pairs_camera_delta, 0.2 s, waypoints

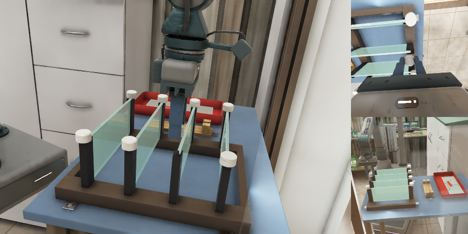R 2 18 474, -9 92 37, -17 35 -92, 27. Camera 375, 8 -92 -37

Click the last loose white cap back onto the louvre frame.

position x=+3 y=+20 z=-5 rotation rx=-0.2 ry=+0.2 rz=-0.4 grip=-27
